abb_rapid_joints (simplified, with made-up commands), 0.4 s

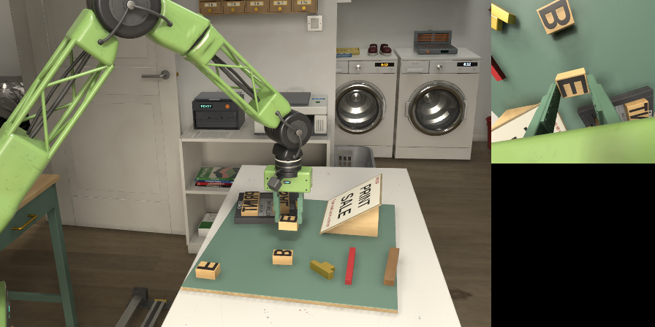R joints -1 35 100 0 44 128, 852 7 68, 0 -1 -100, -80 60 0, 45. Torso joints 551. Base. Camera 284 -1084 651, 37 87 -33, 92 -40 -3
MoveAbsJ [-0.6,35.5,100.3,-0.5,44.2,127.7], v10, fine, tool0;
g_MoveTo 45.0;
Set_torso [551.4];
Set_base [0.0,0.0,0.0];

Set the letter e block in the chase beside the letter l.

MoveAbsJ [-2.4,35.8,98.9,-0.4,45.1,92.5], v80, fine, tool0;
g_MoveTo 40.0;
